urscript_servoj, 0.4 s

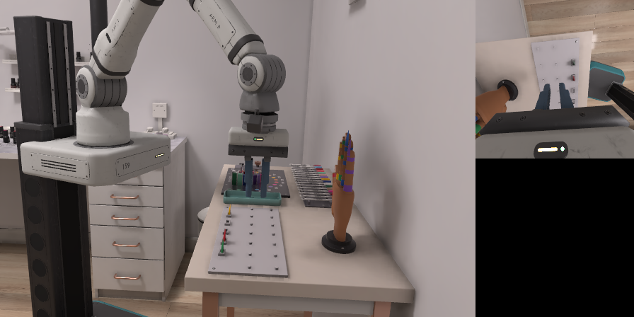R joints 18 39 95 0 46 50, 602 -178 127, -1 1 -100, -93 -36 0, 17. Torso joints 533. Base. Camera 872 -884 361, -39 89 -22, 91 41 3
servoj([0.3194, 0.6842, 1.6659, 0.0072, 0.7988, 0.8777])
rq_move(215)
set_torso([0.533])
set_base([0.000, 0.000, 0.0000])

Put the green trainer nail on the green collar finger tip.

servoj([0.4153, 0.7470, 1.7695, 0.0022, 0.6325, 0.7851])
